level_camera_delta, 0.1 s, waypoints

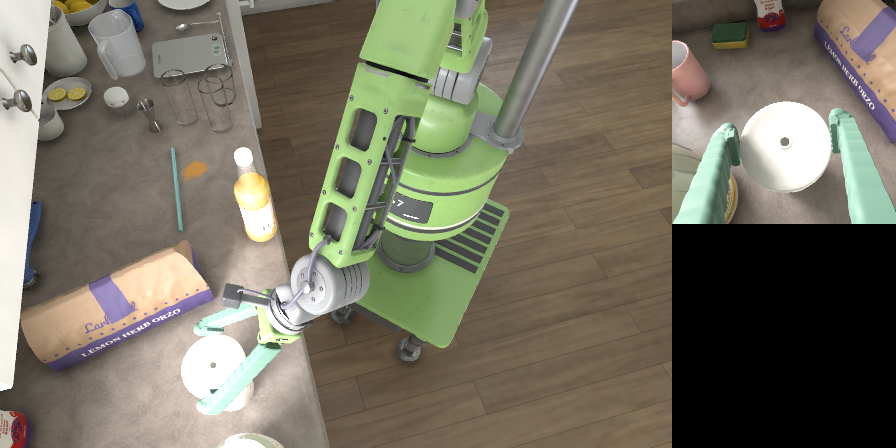R -207 782 210, -63 76 -13, -20 0 98, 105. Camera 968, 0 85 53, 100 0 0

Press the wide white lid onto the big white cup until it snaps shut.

R498499501500501500519
